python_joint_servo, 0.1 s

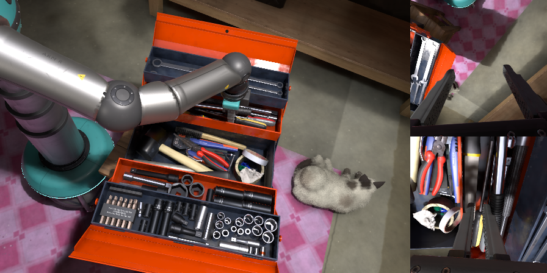R joints 66 43 -77 62 74 -71 53, 527 -291 138, 15 2 -99, 54 84 10, 13. L joints 110 37 -86 96 108 -104 62, 398 118 442, 0 0 -100, 0 100 0, 80. Torso joints 265. Camera 228 -680 897, 24 41 -88, 93 -35 9
right.servo_j([1.157, 0.743, -1.339, 1.087, 1.300, -1.236, 0.917])
right.gripper.move(0.013)
left.servo_j([1.923, 0.651, -1.495, 1.680, 1.889, -1.822, 1.081])
left.gripper.move(0.080)
torso.move(0.265)

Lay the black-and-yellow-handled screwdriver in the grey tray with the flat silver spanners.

right.servo_j([1.157, 0.732, -1.339, 1.076, 1.297, -1.234, 0.917])
